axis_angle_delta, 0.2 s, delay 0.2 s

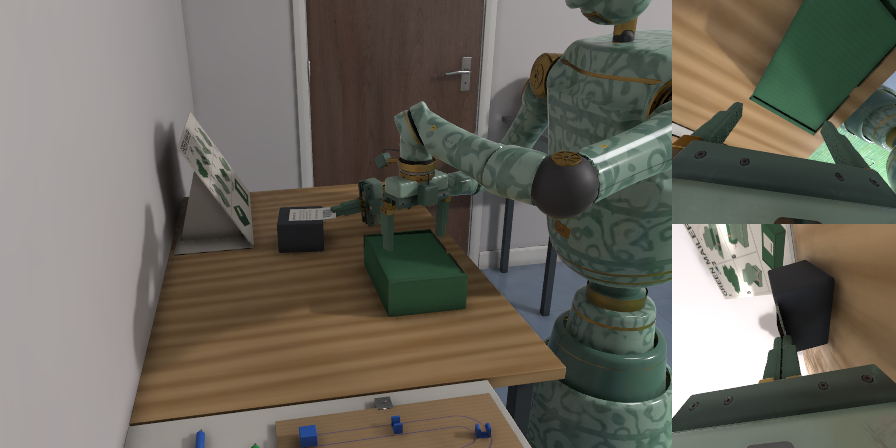R 604 -263 79, 97 22 -9, -10 0 -100, 0. L 504 90 152, 0 -1 -100, -94 -35 0, 110. Base. Camera 789 1070 595, -13 -92 -38, -99 15 -3

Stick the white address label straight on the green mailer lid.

right position: -0.8 0.8 6.3; rotation: -0.47 0.88 0.01 0.6; gripper: 0.0
left position: -0.3 0.3 0.0; rotation: 0.02 0.13 0.99 0.5; gripper: 6.8
base: 0.0 0.0 0.0
